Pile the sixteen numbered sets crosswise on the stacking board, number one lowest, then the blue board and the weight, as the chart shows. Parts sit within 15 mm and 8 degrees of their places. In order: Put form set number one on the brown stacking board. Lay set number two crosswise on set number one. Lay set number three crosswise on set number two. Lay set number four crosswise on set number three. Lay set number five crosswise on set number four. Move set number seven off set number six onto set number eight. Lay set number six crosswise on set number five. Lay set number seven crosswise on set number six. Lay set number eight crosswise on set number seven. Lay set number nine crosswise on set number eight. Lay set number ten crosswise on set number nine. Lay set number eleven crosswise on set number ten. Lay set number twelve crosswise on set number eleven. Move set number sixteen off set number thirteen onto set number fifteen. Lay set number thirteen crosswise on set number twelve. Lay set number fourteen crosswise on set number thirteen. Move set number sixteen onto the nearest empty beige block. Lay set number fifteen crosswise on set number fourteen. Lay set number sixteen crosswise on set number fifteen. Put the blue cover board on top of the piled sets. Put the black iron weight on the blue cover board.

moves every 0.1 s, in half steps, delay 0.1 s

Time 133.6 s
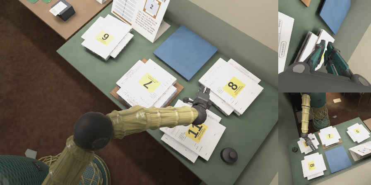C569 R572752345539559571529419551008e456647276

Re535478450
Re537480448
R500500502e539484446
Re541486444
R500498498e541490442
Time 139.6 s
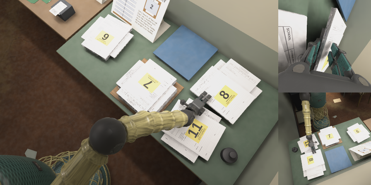C569 R575773342561550561535414536035e466655273

hold
hold
R500498500
hold
R500494500502500498500
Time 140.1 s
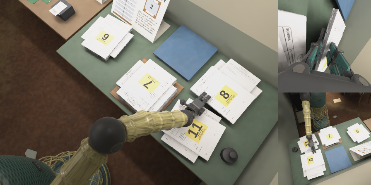C569 R575773342561549562535413535024e465655274

R498482498508500494500
R496470498511500487500
R494458498517500483500e477496519
R494454494519500481500e479498517
R494454494521500479500e483504517
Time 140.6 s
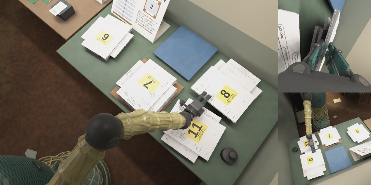C569 R575767342565535567525407525016e461655278

R492458492519500481500
R492456492515500485500
R494460496509500489500
R496478498
hold
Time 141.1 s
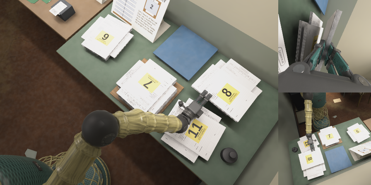C569 R573757340569516570511401511011e459654279

R500498500502500496500
R500496500
R498494500502500494500
hold
R490496501502500496500
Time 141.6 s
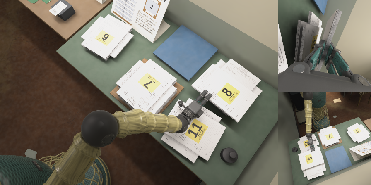C569 R573755340569515571511401511011e458654279

R460488502e471482512
R424478504e447468521
R400472509e431460524
R390474510502498496500e427460524
R394478510502496496500e446452501
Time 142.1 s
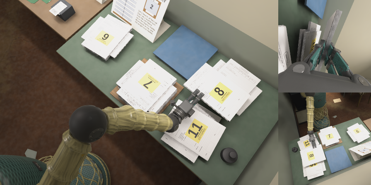C569 R562753340570515570511401510011e449647282

R396482510e459450488
R393482514e469450480
R389484516e477450475
R389486516502496496500e486454471
R391488516e481462479
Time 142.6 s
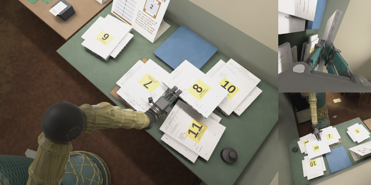C569 R530748344569514571510401510011e437634280

R393490516502496498500e485468479
R389492518e481472485
R389496516502496498500e491480486
R389500518e480486499
R393506516502496496500e490494503
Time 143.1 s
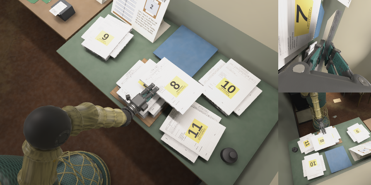C569 R503746348568514572510401510011e432625274

R393510516e494500506
R403514513e500506508
R415516513502496498500e516514505
R432518510e511514511
R450518507
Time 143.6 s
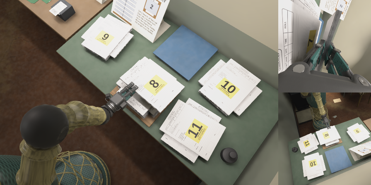C569 R475749351567514572510401511011e431626275

R472524506
R488528503
R500526500
R500522498498500500512
R498508500494500504500
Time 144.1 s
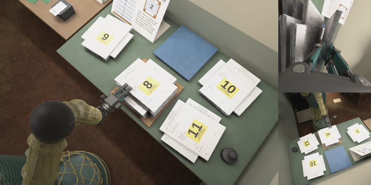C569 R466757353566515574510401511011e432631280

R498498500488500509500
R500496500487500513500
R500498500485500513507e495470474
R500498500485500513500
R500498502485500513500
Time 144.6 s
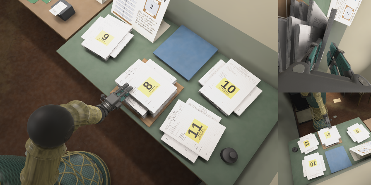C569 R466758353565526572518403519027e432627276

R502500502485500515500
R502500502483500515508
R504500504479500519500
R500500504479500519500
R496496496487500513500e483478485
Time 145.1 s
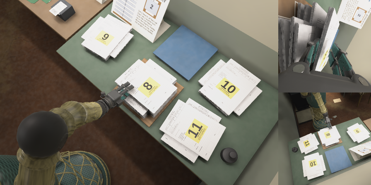C569 R467759354559548565532412536039e432620269

R487498487
R485498483
R483498481
R474494471
R466486464500500500521
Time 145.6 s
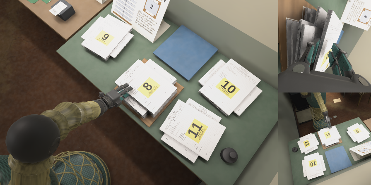C569 R464758351556555562537416541039e429616266

R464464462
R470452468e464456460
R483468481e475472473
Re491492490
hold
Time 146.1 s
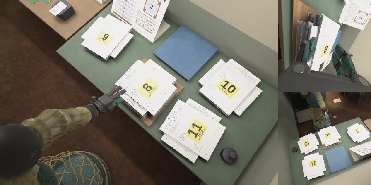C569 R456750342556555562537416541060e423608259

R502500502
hold
hold
R489496521
R471490550498498502492
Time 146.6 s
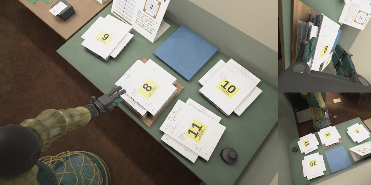C569 R456750342556555562537416541060e423608259

R456486575496498502500
R451488589496498502480e470510532
R453494597496496504500e508522528
R459500598496496506487e518530531
R459504598496496504500e514536537
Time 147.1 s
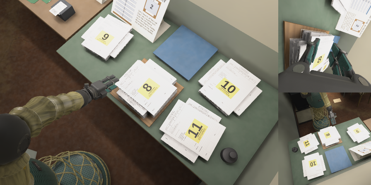C569 R447748360554557561537418543039e415610266

R457504600496496504487e524542539
R459508600496496504500e538550540
R465512598496496504490e542556542
R469514598496494504500e537562546
R467516600496494504494e541570546
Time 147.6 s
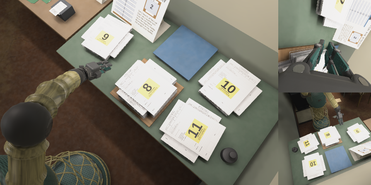C569 R436750390550563560540422548006e421623278

R466518602496496504500e535576550
R471522600496496504500e537586550
R473524600496496504500e521588553
R473528598496496502500e517596553
R473530598498496502500e511602553
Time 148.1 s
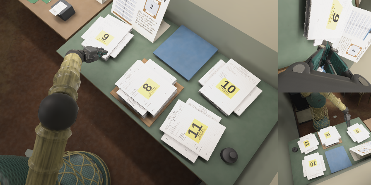C569 R428755415545567558541426553000e429644292

R477534597498496502500e493600552
R481534591498496502500e487600549
R482532579e492602542
R489530563e494592532
R493526550502498500500e495580524
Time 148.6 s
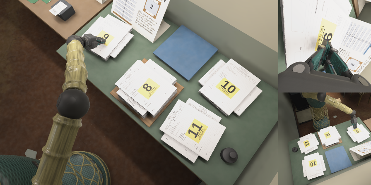C569 R421764443542571556542430558000e428672305

R498526532e499562516
R501530514
R498524498
R493510488
R480508471
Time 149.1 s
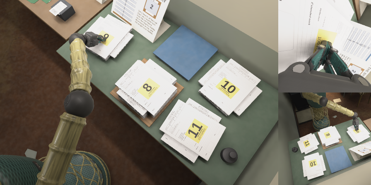C569 R420771451541571557542430558000e427686309

R465508454
R467508454
R480508471
R489498485
R491484488498502502516
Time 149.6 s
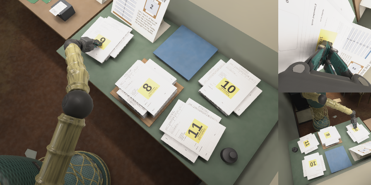C569 R414771442542570558541429557000e429679307

R479472473504502498500
R455470448512500491527e515464483
R438474433517500487500e511462483
R436480429519500485520e497462488
R434482429519500485500e492470492
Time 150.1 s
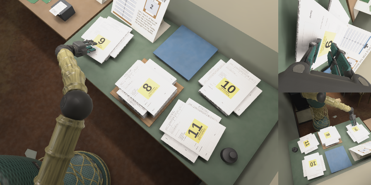C569 R406765433544565562538424553031e431670304

R432490428519500485517e500496498
R438492433519502487500e500510504
R447494441517502489500e496512506
R462496460512500491500e496512506
R481498483e498510504
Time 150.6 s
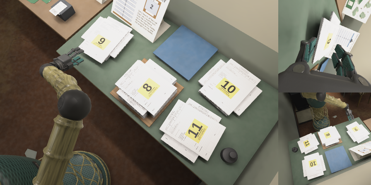C569 R387761413552545573527411536060e430668303

Re498504502
hold
hold
R500500498
R508506502500500500479
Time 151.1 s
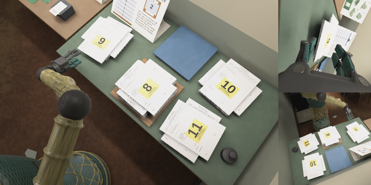C569 R385761411552543574525410534060e430669303

R531524510
R549542519500498500477
R550546527
R540536534
R530528538
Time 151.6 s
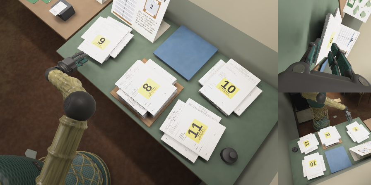C569 R394769415552543574525410535034e434674304

R528524539
R526522535
R519514527
R509506514
hold
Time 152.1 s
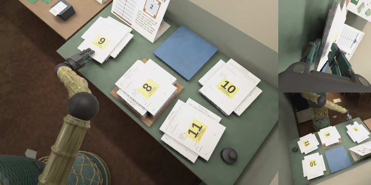C569 R401775424552543574525410535034e434681306

hold
R500498500500500498466
hold
R498500500500500500500
hold
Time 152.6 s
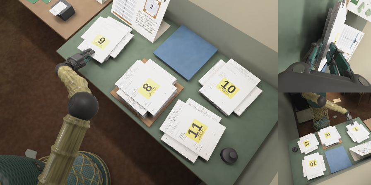C569 R401775425552542574524409534024e434681306

R500500500
R500488498502500498500
R498474498508500494500e500492498
R498462496512500491500e514504495
R496452494513500489500e520506493
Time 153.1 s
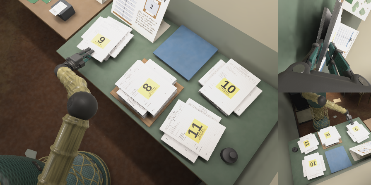C569 R401772425554535576521407529020e433681306

R498440494517500487500e508488494
R494432492517500487500e496470494
R492438492514500491500
R494452494510500493500
R500472496
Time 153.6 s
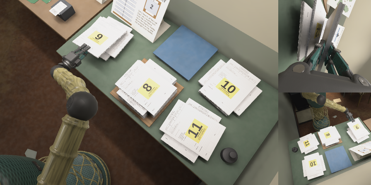C569 R400757423557518580510402514011e434677305

hold
R500494500506500496500
hold
R500496500506500496500
R500496498506500496500
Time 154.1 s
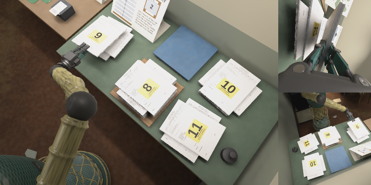C569 R400754423557516581509401513011e434675304

hold
R504496492
R524486467
R545478439504502498500
R562472421504504498500
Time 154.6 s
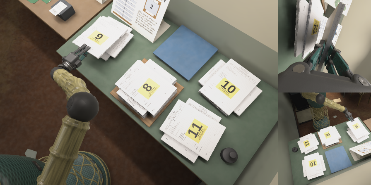C569 R402753420557515581508401512011e436674302

R567474414504504498500
R570476416504504496500
R572480416504506496500
R573480414504506498500
R573482414504506498500
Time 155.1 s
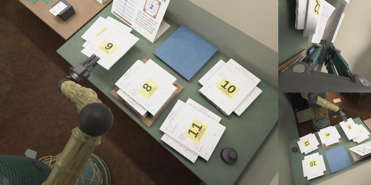C569 R421747395560514579508401511011e453662288

R574484416504506498500
R574486416504506498500
R576488416
R576492416504506496500
R576494416
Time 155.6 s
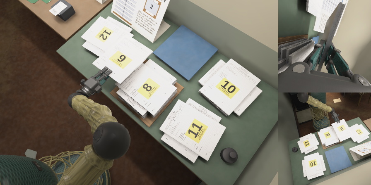C569 R441744372562514577509401511011e469654269

R576498416502506498500
R575500414502506498500
R572504418504506496500
R566512426
R559514435502504498500
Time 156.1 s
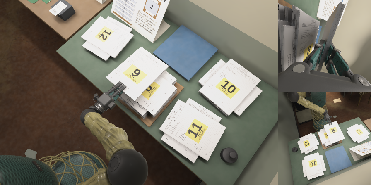C569 R461745349565514575509401510011e482650249

R545514445502504498500
R532516460
R515524481
R506530494
R498526500
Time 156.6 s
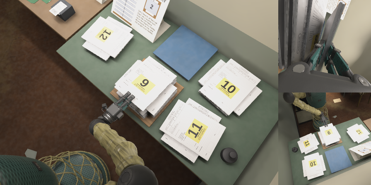C569 R470751338566514574510401511011e489653237

R498520500498500500512
R498512498492500506500
R498506500491500511500
R498504500487500513500
R498504500485500513514
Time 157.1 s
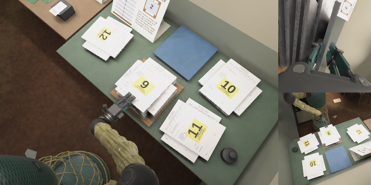C569 R470755338565523572515403517023e490654238

R498502502485500513500
R500502502485500513500
R502502502485500515500
R502504502485500515507
R504508504481500517500
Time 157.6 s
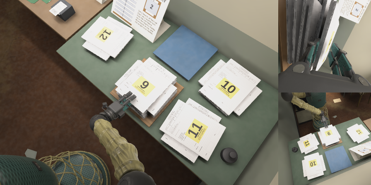C569 R471756339562539568526408529038e489649233

R502510504479500519500
R494504496487500513500
R487500487
R485498485
R485498485
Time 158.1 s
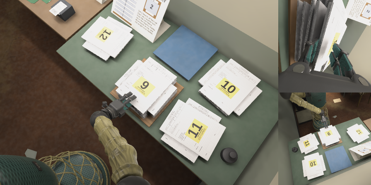C569 R470758338556554562536416540045e487644230

R485498485
R483498481
R474496471
R466486464498500500516
R466460464
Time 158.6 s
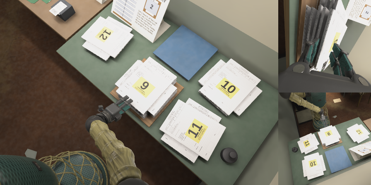C569 R464757331556554562536416540045e487643229

R470444470500500500500
R483460483
R496488494
hold
hold
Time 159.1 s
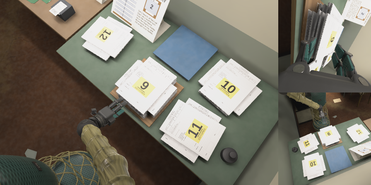C569 R459749326556554562536416541061e484636223

hold
hold
hold
hold
R504496502
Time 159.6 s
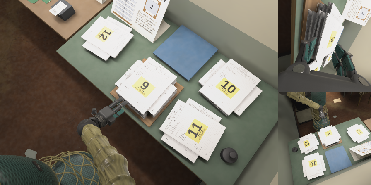C569 R459749326556555562536416541061e484636223

R532482502506500496500
R564470504511500489497e523512449
R588468505517500485500
R601474507519502483486
R605480510521502481500
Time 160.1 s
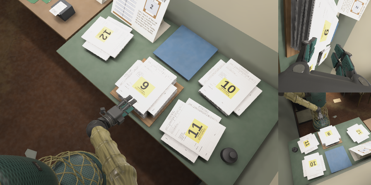C569 R474743327560544567529410532054e488638214

R605488514521502481490
R605496514521502481500
R605500514521500481490
R605504512519502483500
R603508514515502485491
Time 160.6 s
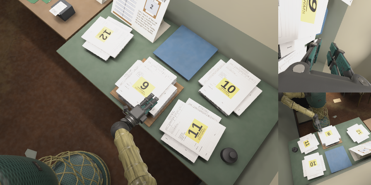C569 R504741331567519572513402514028e497650205

R601514517511502489500
R601516519508502494491
R601518519502502498500
R599520519496500502489
R599520521492500506500
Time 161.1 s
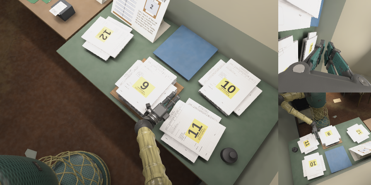C569 R532745335570510571507401508007e502661203

R599524521489502513500
R599526521483502517500
R597528521479502521500
R595528521477502523500
R593530521475502525500
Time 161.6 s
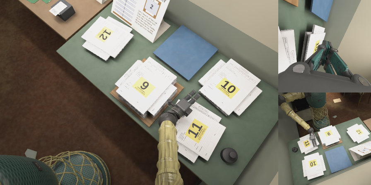C569 R560753341568530567521404521000e502662208

R591530521473502527500
R587528521473502527500
R573522522477502523500
R561520521481502519500
R557518517483502519500
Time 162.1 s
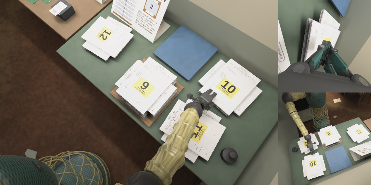C569 R584762345558558557541418540000e493656233

R559520519483502517500
R559520523485502513500
R549520523490502507500
R539520518496502502500
R520526507
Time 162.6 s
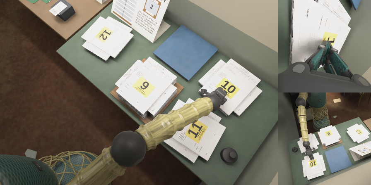C569 R600767349551571549551429549000e480668264

R504532504
R502522498
R509510487
R528512466
R545512449
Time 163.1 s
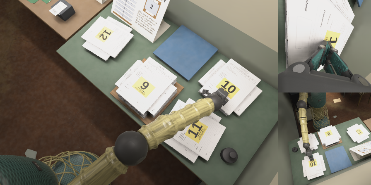C569 R603771349551570549551429549000e482675266

R551512445
R549512449
R547510449
R545510449
R534510464
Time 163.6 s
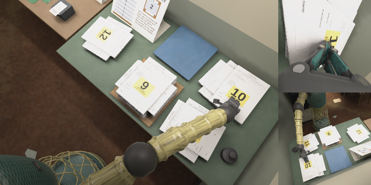C569 R615771336551570549551429549000e490679256

R519508479
R503494490
R493478488500502500521
R472466467504502496500
R445466449508500492540
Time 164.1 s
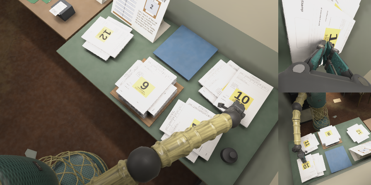C569 R619769329552570549551429548012e492678252

R435472441510500491500
R437482443508500492500
R441490445508498494517
R439490445510498493500
R443488447510498491500
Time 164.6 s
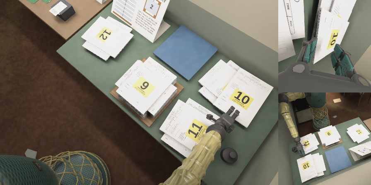C569 R602763314558561554544421542060e498657218

R466492470
R490498493
R498502502
R498500498
R506500494502500500490
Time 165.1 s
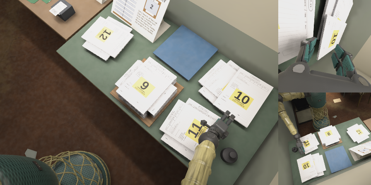C569 R596762309559558556542418540060e502659198

R531512488504494498500
R553524485506488494483
R563528483508484492500
R561526481508486492500
R548524493506490496500
